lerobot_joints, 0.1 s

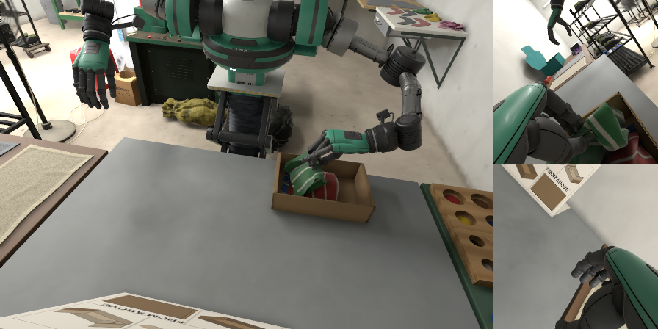R joints 34 109 -22 134 84 -43 32, 441 -294 1013, 10 2 -99, 97 23 11, 61, tips 15 9 124, 21 84 125, 4 84 125, -12 85 121, -28 87 109. L joints 43 73 -42 93 140 -74 -89, 441 261 909, 1 -46 -89, -1 89 -46, 4, tips 15 -34 125, 21 -52 126, 4 -52 126, -12 -47 122, -28 -90 109. Torso joints 228. Base. Camera 1024 159 1357, -76 -10 -65, -17 98 5
{"right_j1.pos": 33.5, "right_j2.pos": 109.1, "right_j3.pos": -21.5, "right_j4.pos": 133.7, "right_j5.pos": 84.5, "right_j6.pos": -42.7, "right_j7.pos": 31.9, "right_grip.pos": 63, "right_thumb_x.pos": 15.0, "right_thumb_y.pos": 8.8, "right_thumb_z.pos": 124.1, "right_index_x.pos": 21.4, "right_index_y.pos": 84.4, "right_index_z.pos": 125.4, "right_middle_x.pos": 4.1, "right_middle_y.pos": 84.3, "right_middle_z.pos": 125.4, "right_ring_x.pos": -12.3, "right_ring_y.pos": 84.8, "right_ring_z.pos": 121.5, "right_little_x.pos": -27.8, "right_little_y.pos": 87.1, "right_little_z.pos": 109.1, "left_j1.pos": 42.6, "left_j2.pos": 72.7, "left_j3.pos": -41.6, "left_j4.pos": 92.6, "left_j5.pos": 140.2, "left_j6.pos": -74.3, "left_j7.pos": -88.7, "left_grip.pos": 4, "left_thumb_x.pos": 14.9, "left_thumb_y.pos": -33.6, "left_thumb_z.pos": 125.2, "left_index_x.pos": 20.7, "left_index_y.pos": -52.3, "left_index_z.pos": 126.2, "left_middle_x.pos": 4.3, "left_middle_y.pos": -52.1, "left_middle_z.pos": 126.1, "left_ring_x.pos": -12.5, "left_ring_y.pos": -47.0, "left_ring_z.pos": 122.1, "left_little_x.pos": -27.6, "left_little_y.pos": -90.3, "left_little_z.pos": 108.8, "t1.pos": 228.4, "forward.pos": 0.0, "left.pos": 0.0, "turn_left.pos": 0.0}

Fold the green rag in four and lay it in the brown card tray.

{"right_j1.pos": 33.5, "right_j2.pos": 109.1, "right_j3.pos": -21.5, "right_j4.pos": 133.7, "right_j5.pos": 84.4, "right_j6.pos": -42.7, "right_j7.pos": 31.9, "right_grip.pos": 63, "right_thumb_x.pos": 15.1, "right_thumb_y.pos": 8.9, "right_thumb_z.pos": 124.1, "right_index_x.pos": 21.3, "right_index_y.pos": 84.4, "right_index_z.pos": 125.3, "right_middle_x.pos": 4.1, "right_middle_y.pos": 84.4, "right_middle_z.pos": 125.4, "right_ring_x.pos": -12.3, "right_ring_y.pos": 84.9, "right_ring_z.pos": 121.4, "right_little_x.pos": -27.6, "right_little_y.pos": 86.5, "right_little_z.pos": 109.0, "left_j1.pos": 41.9, "left_j2.pos": 72.3, "left_j3.pos": -41.5, "left_j4.pos": 90.2, "left_j5.pos": 140.9, "left_j6.pos": -75.9, "left_j7.pos": -90.5, "left_grip.pos": 0, "left_thumb_x.pos": 16.6, "left_thumb_y.pos": -51.5, "left_thumb_z.pos": 119.4, "left_index_x.pos": 19.8, "left_index_y.pos": -40.9, "left_index_z.pos": 121.8, "left_middle_x.pos": 4.2, "left_middle_y.pos": -47.3, "left_middle_z.pos": 123.9, "left_ring_x.pos": -12.5, "left_ring_y.pos": -47.5, "left_ring_z.pos": 121.8, "left_little_x.pos": -27.3, "left_little_y.pos": -90.5, "left_little_z.pos": 108.9, "t1.pos": 228.4, "forward.pos": 0.0, "left.pos": 0.0, "turn_left.pos": 0.0}
